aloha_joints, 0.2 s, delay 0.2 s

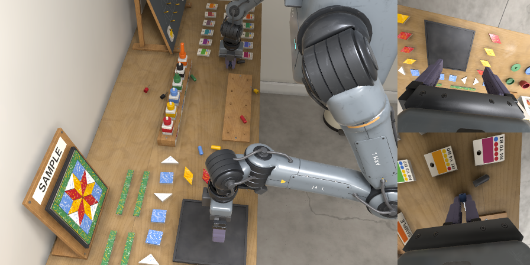R joints -14 60 -26 78 -40 -32 -18, 236 -574 19, -1 -21 -98, -100 2 0, 15. L joints -36 7 -1 136 28 -100 -23, 220 290 209, 0 0 -100, 0 100 0, 94. Torso joints 695. Base. Camera 218 822 1119, 7 -67 -74, -99 -11 0
[-0.633, 0.121, -0.019, 2.371, 0.490, -1.754, -0.396, 1.00, -0.246, 1.052, -0.447, 1.361, -0.707, -0.563, -0.319, 0.16, 0.695, 0.000, 0.000, 0.000]

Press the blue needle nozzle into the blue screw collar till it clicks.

[-0.633, 0.121, -0.018, 2.371, 0.490, -1.755, -0.397, 1.00, -0.345, 1.208, -0.308, 1.605, -0.899, -0.495, -0.027, 0.00, 0.695, 0.000, 0.000, 0.000]
